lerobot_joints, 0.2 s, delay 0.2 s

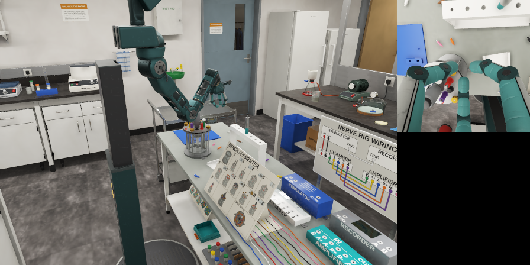R joints -23 31 108 21 -88 151, 548 239 364, 26 10 -96, -51 -83 -22, 22, tips 0 -19 152, 17 10 152, -16 9 153. Torso joints 836. Base. Camera -226 -1268 875, 35 85 -38, 92 -39 -2
{"j1.pos": -23.0, "j2.pos": 30.8, "j3.pos": 108.1, "j4.pos": 20.9, "j5.pos": -88.3, "j6.pos": 151.3, "grip.pos": 15, "thumb_x.pos": 0.0, "thumb_y.pos": -19.3, "thumb_z.pos": 152.2, "index_x.pos": 16.8, "index_y.pos": 9.7, "index_z.pos": 152.4, "middle_x.pos": -16.1, "middle_y.pos": 9.3, "middle_z.pos": 152.5, "t1.pos": 836.3, "forward.pos": 0.0, "left.pos": 0.0, "turn_left.pos": 0.0}

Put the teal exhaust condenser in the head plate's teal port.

{"j1.pos": -12.3, "j2.pos": 37.8, "j3.pos": 90.9, "j4.pos": 30.6, "j5.pos": -81.8, "j6.pos": 138.7, "grip.pos": 15, "thumb_x.pos": 0.0, "thumb_y.pos": -19.4, "thumb_z.pos": 152.2, "index_x.pos": 17.2, "index_y.pos": 9.3, "index_z.pos": 152.3, "middle_x.pos": -15.9, "middle_y.pos": 8.8, "middle_z.pos": 152.2, "t1.pos": 836.3, "forward.pos": 0.0, "left.pos": 0.0, "turn_left.pos": 0.0}
